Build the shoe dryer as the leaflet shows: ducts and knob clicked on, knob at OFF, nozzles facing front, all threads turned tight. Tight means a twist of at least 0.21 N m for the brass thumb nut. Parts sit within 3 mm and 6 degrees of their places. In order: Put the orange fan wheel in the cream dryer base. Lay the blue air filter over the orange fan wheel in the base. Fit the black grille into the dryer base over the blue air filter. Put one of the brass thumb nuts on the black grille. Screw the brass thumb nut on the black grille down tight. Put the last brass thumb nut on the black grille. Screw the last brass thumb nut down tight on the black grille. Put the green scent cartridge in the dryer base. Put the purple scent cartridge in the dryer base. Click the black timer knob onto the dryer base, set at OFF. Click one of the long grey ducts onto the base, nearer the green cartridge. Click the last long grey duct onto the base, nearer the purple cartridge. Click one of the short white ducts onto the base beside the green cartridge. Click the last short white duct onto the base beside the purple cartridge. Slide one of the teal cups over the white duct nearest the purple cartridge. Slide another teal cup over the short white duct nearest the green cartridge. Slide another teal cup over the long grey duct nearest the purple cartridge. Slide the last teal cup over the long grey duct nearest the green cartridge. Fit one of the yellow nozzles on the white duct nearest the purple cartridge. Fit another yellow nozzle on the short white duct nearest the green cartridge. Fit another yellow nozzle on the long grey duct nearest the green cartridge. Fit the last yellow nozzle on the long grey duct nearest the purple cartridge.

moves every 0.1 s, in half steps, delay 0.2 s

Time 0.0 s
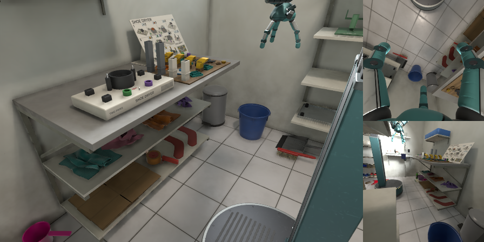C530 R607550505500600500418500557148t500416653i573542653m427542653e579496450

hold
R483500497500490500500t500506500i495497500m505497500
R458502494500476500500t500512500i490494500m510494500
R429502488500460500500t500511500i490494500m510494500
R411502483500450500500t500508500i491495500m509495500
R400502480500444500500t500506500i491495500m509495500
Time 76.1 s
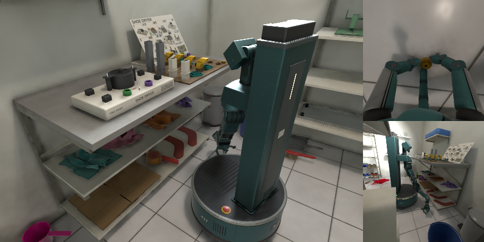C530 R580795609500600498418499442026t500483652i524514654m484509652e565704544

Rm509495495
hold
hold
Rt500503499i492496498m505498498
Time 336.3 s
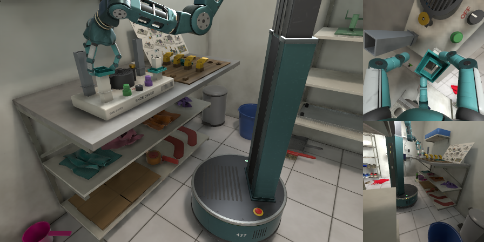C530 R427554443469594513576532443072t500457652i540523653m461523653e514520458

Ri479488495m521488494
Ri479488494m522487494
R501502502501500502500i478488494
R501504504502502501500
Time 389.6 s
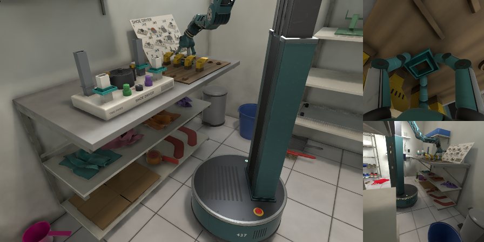C530 R508593597500600500594500467063t500459653i531518653m463521653e544521529

hold
Rm515491496
Ri492496498m515491496
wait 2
R500478500
R500456500502498499500
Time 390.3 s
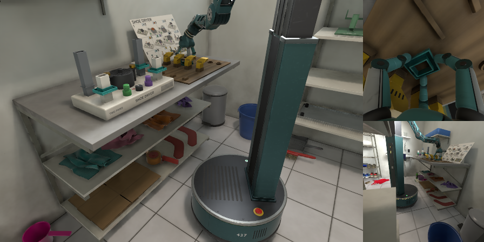C530 R508593597500600500594500467060t500461652i530517651m465520652e544521529

R502442499514488496500
R503438497525474491500
R504436491536460486500m515490496
R501434487543448484500i492496498m515490496
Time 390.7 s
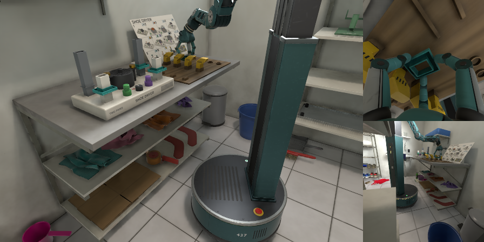C530 R509584597501600507596501473060t500461652i530517651m465520652e544523526

R499432482547444481500i492496498m515490496
R496428478546442479500i492496498m515490496
R490422472546442477500i492496498m515490496
R485418469546442477500i492496498m515490496
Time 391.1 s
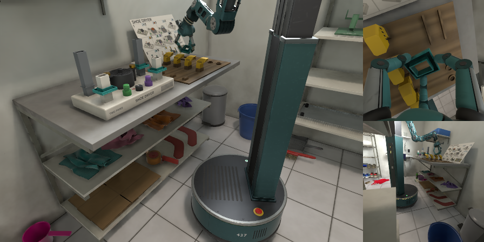C530 R509569595504592540599491510060t500461652i530518651m465520652e546529515

R479416462546442477500i492496498m515489496
R472416458544442478500i492496498m515489496
R465416454543442476500i492496498m514489496
R456418452544442478500i492497498m514489496
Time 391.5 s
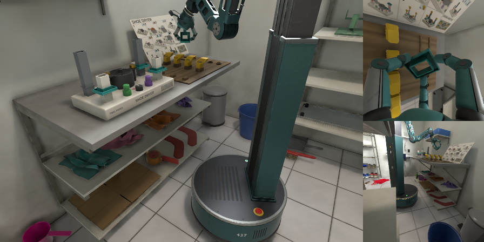C530 R505551588494573568584466543060t500461652i530518651m465520652e548533504

R447422448544440480500i492497498m514489496
R441426443542440480500i492497498m514489496
R434430439542440480500i492497498m514489496
R429436436543440482500i492497498m514489496
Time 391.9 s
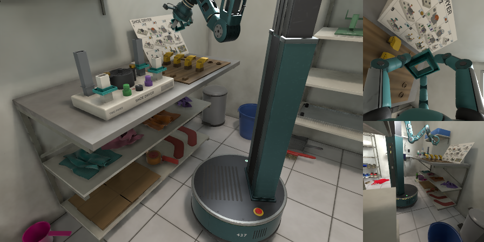C530 R495533577470550581553438558060t500461652i530518651m465520652e548534498

R425440431543438484500i492497498m514489496
R424444425543438484500i492497498m514489496
R423450422543438484500i492497498m514489495
R423454415544438486500i492497498m514489495
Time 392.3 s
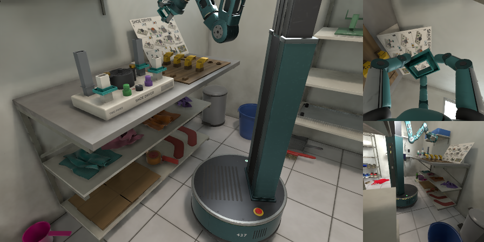C530 R478518563440531574518415550060t500461652i530518651m465520652e546534496

R426460410544436486500i492497498m514489495
R429466405544436486500i492497498m514489496
R434472402544438488500i492497498m514489496
R440480400544438488500i492497498m514489496
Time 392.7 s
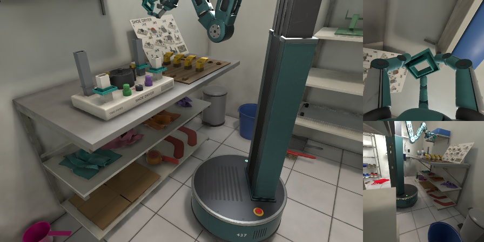C530 R461509543414519547490403521060t500461652i530518651m465520652e542534496

R446488401544438488500i492497498m514489496
R451494403544438488500i492497499m514489496
R458500406546438487500i493498499m514489496
R462506407546438485500i492498498m514489496
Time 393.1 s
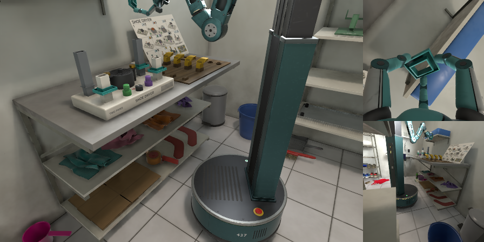C530 R448505521402518510481404481060t500461652i530518651m465520652e535532495

R469512409546440485500i492497498m513489496
R472516412546440487500i492498498m513489496
R477520415546440487500i493498498m513489496
R480524420546440487500i493498498m514488496
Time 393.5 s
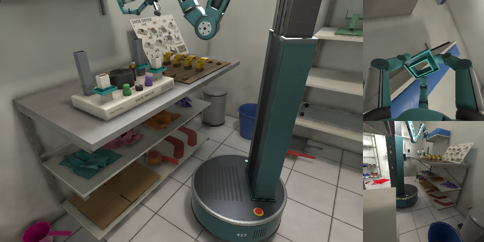C530 R441507500408530475489419443060t500461652i530518652m465520652e528530493

R484526428548440487500i493498498m514488496
R484528434549440489500i493498498m513488496
R485530438549440489500i493498498m513488496
R485532444549440489500i493498499m513488496
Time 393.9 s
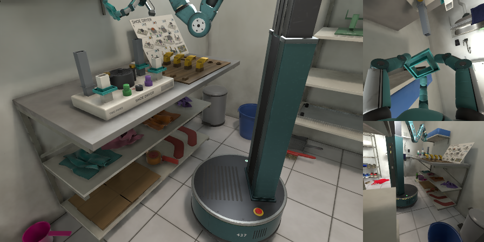C530 R437513483429552452514444418060t500461652i531518652m465520652e520527490

R483532451549442489500i493498499m514488496
R480532456549442491500i493498499m513488496
R473532460549442491500i493498498m513488496
R465532464549442491500i493498498m513488496
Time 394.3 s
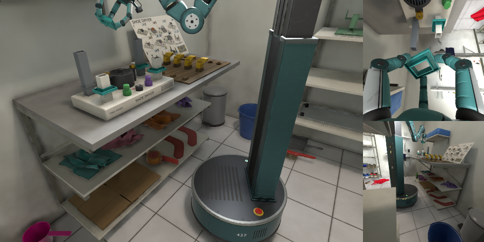C530 R434520471457575450548472417060t500461652i531518652m465520652e512523485

R458530466550442493500i493498498m513488496
R449528466550442495500i493498498m513488496
R441526466551442497500i493498499m513488496
R436524470550444495500i493498499m513488496
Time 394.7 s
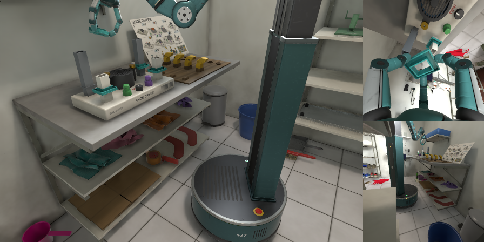C530 R427528464482593468579495439060t500461652i531518652m465520652e503516478

R433522475550444493500i493498499m513488496
R436520478547448491500i493498498m513488496
R457528487534464495500i493498498m513488496
R478534496518482499500i493499498m513488496
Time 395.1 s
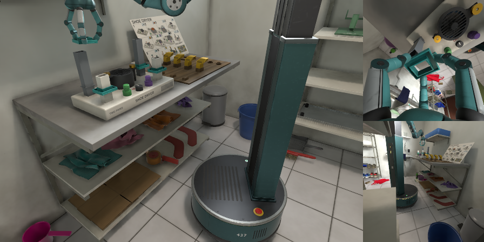C530 R414533459495600500597505478060t500461652i531518652m465520652e493506469

R494526500506494500500i494499498m513488496
Ri494499499m513488496
Ri494499499m513488496
Ri493499499m513488496
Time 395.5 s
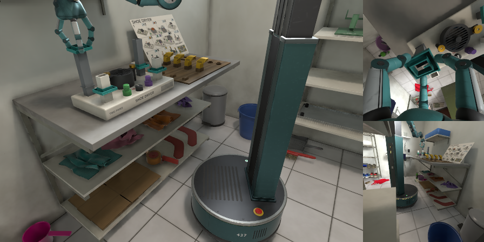C530 R409539457497599512600504492060t500461652i531518652m465520652e490500465

Ri493499498m513488496
R496502501i493499498m513488496
R492504502i493499499m513488496
R492506502501500502500i494499499m513488496
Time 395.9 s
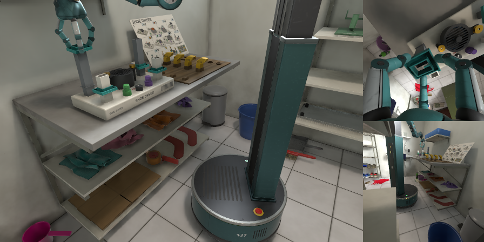C530 R409539458496599512600505491060t500461652i531518652m465520652e490500465

R497508503i494499499m513488496
R499506504i493499498m513488496
R498504509i493499498m513487496
R500504508495500497500i493499499m513487496
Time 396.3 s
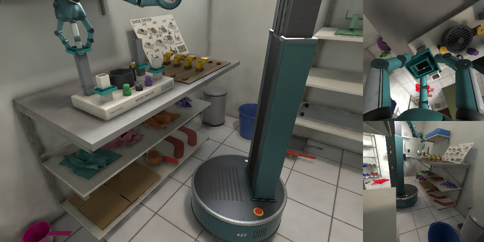C530 R408540458496599512599505491060t500461652i531518652m465520652e490500465

R500506506491500496500t499512497i494499499m513487496
R497510505486500495500i494499499m513487496
R497510503484500494500i494499499m513487496
R499504502489500497500i494499499m513487496
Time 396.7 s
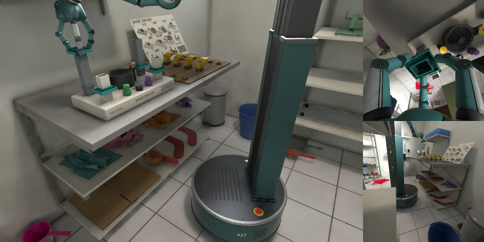C530 R408541459498600507600503491060t500461652i531518652m465520652e489500467

Ri493499499m513487496
R500500500498500501500i493499499m513487496
Ri493500498m513487496
Ri493500498m513487496
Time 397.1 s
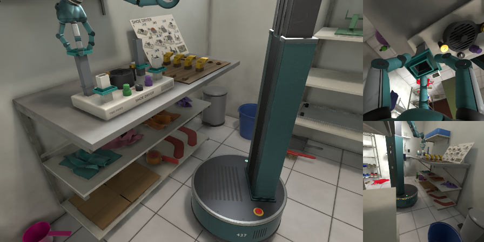C530 R408542459500600501600500491060t500461652i531518652m465520652e489500469

R500504500i493500498m513487496
R500524500i493500499m513487496
R500548500i494500499m513487496
R500562500i494500499m513487496
